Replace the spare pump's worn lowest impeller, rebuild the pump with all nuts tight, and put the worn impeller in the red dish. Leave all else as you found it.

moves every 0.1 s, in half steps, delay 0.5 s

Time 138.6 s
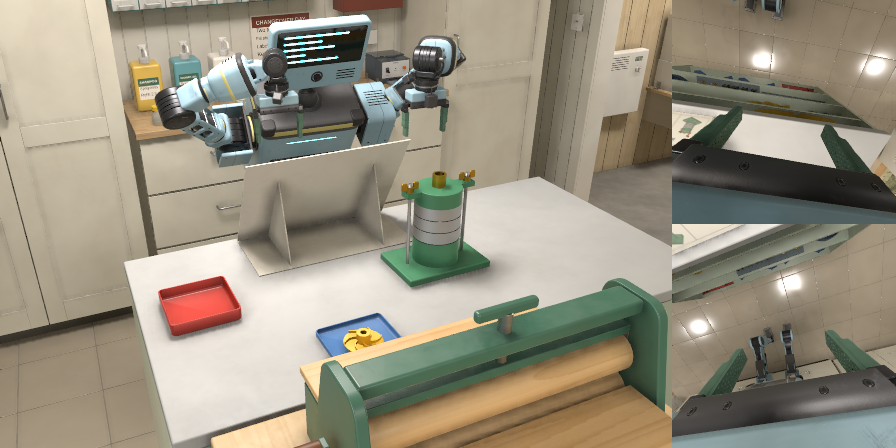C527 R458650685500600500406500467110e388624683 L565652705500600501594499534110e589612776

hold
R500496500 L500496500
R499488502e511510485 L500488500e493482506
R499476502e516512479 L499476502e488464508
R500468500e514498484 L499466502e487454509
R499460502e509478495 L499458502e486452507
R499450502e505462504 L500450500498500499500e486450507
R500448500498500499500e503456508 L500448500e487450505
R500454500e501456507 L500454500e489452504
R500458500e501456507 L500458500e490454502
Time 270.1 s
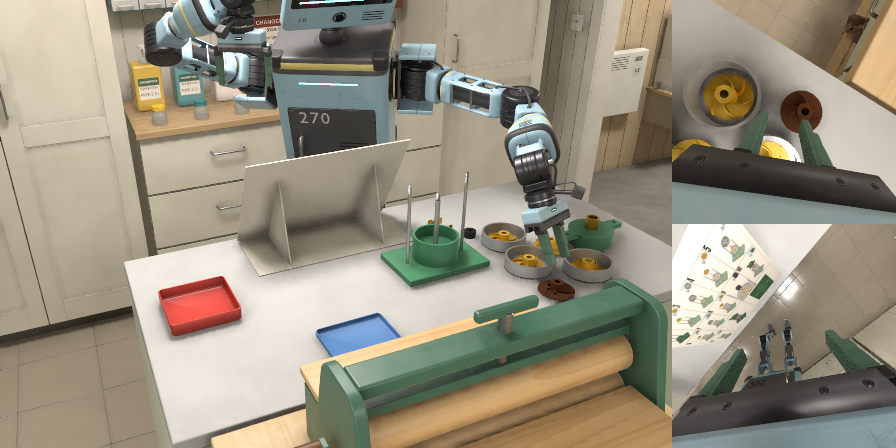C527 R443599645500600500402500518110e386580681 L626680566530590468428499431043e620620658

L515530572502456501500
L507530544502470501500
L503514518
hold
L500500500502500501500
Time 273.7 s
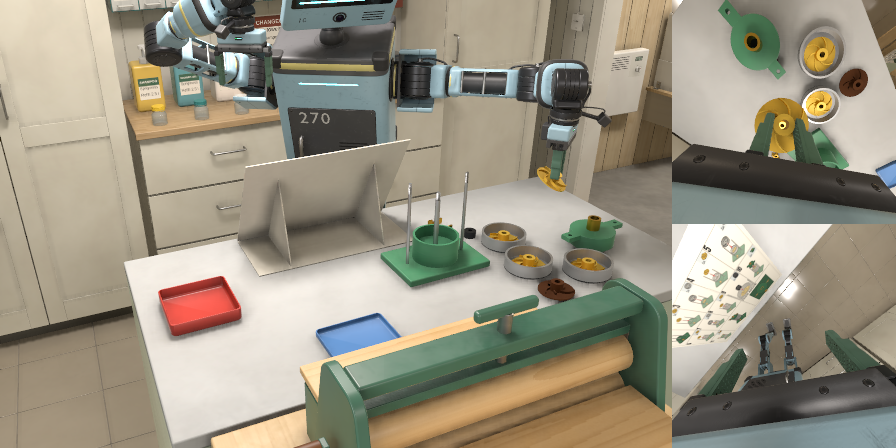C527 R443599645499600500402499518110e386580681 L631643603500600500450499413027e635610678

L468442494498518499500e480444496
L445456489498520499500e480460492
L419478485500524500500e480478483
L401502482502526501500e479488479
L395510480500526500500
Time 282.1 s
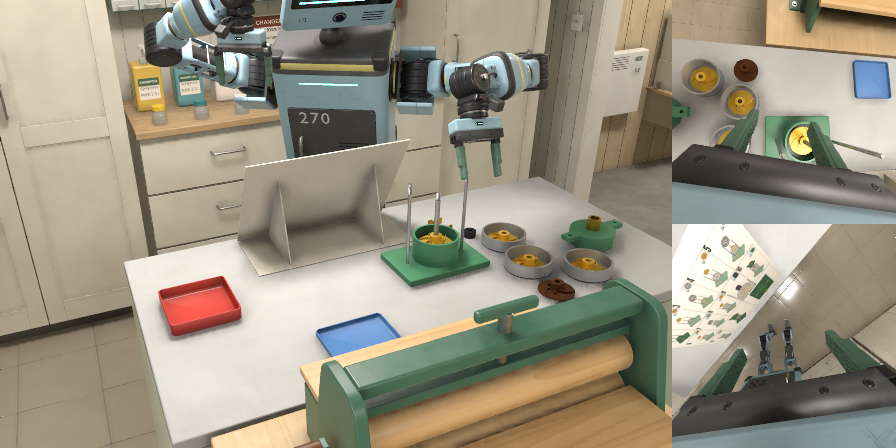C527 R443599645500600500402500518110e386580681 L585639583511586451403499477068e627599668

L557588493500488500500
L548590494501488498500
L535582496500488500500
L517566499500490500500e493510487
L506538500
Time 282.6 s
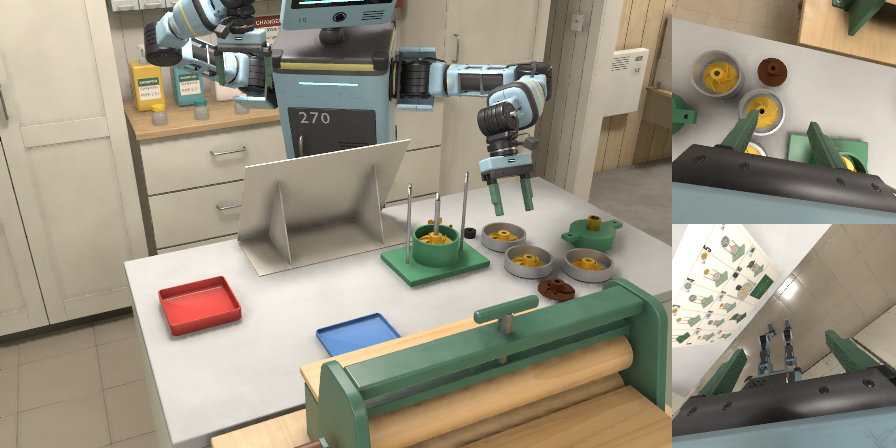C527 R443599645500600500402500518110e386580681 L604661580517587453407499464068e632607673

hold
hold
hold
L501514503
L501528503
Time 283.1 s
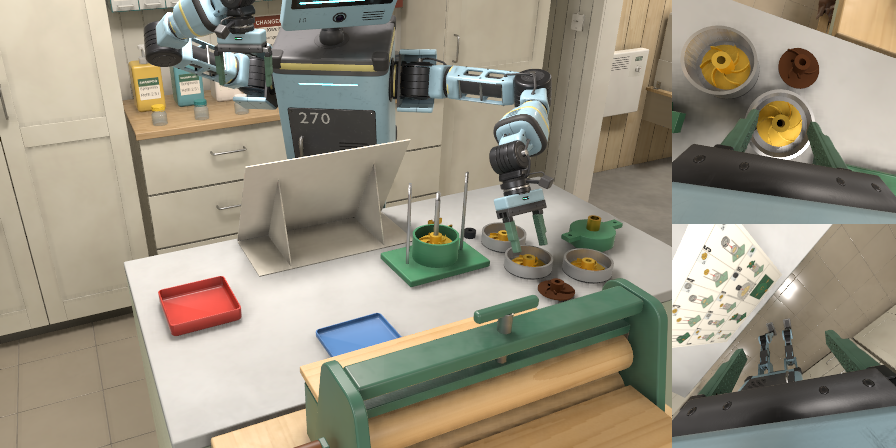C527 R443599645499600500402499518110e386580681 L614683579522587456411500455068e631613672

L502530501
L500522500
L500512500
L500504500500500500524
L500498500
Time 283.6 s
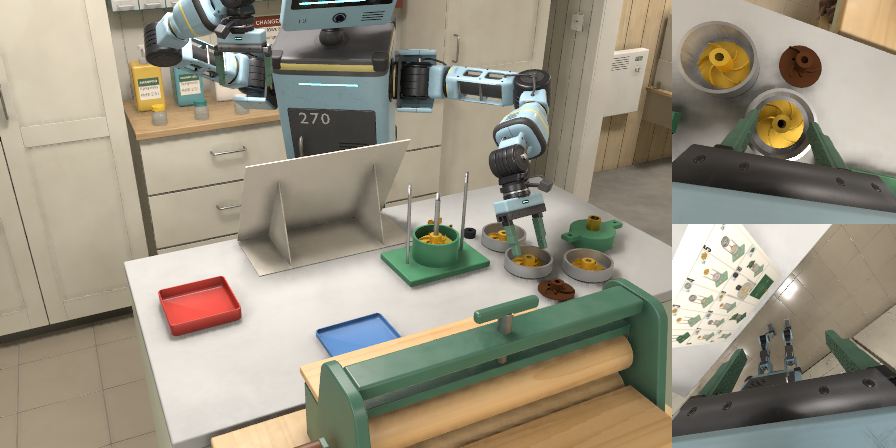C527 R443599645500600500402500518110e386580681 L614685579522587456411500455068e631613671

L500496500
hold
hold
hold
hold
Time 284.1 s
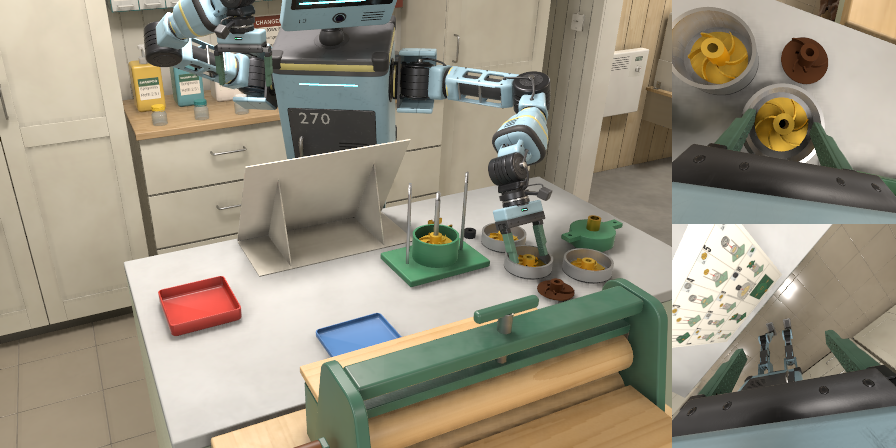C527 R443599645500600500402499518110e386580681 L614689579522587456411500455079e630615670

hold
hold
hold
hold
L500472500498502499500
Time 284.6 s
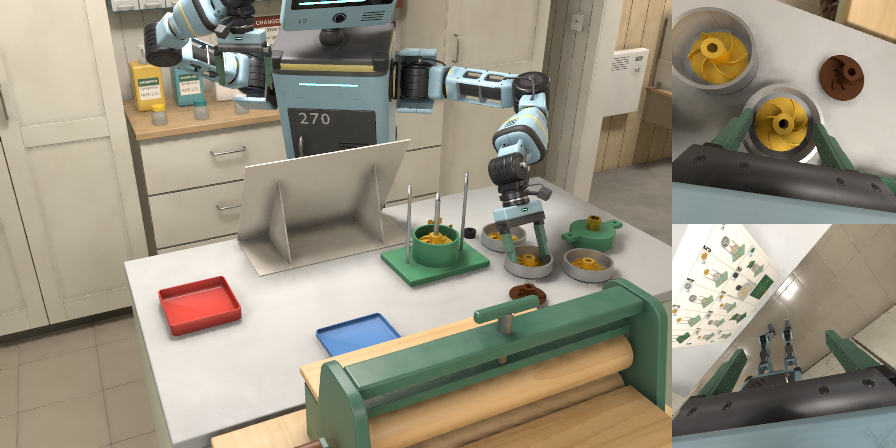C527 R443599645499600500402499518110e386580681 L614689579522587456411500455082e630615670

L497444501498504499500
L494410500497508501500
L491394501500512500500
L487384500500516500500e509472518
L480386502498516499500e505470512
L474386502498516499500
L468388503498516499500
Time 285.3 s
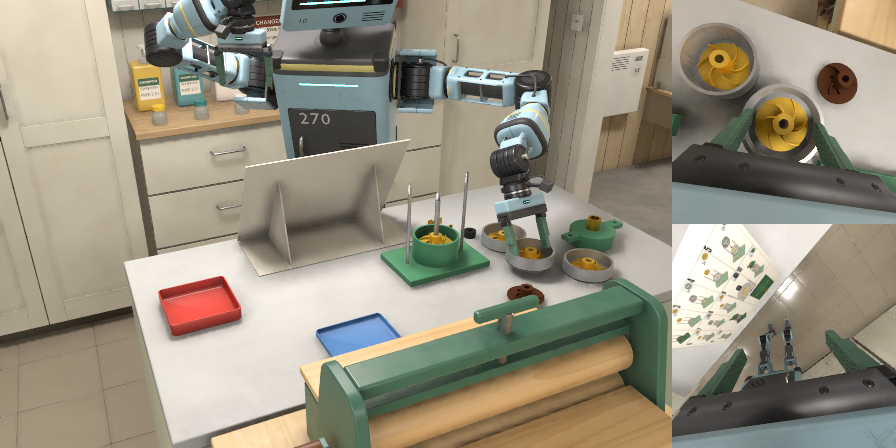C527 R443599645499600500402499518110e386580681 L614682579521587455410500457082e631614672

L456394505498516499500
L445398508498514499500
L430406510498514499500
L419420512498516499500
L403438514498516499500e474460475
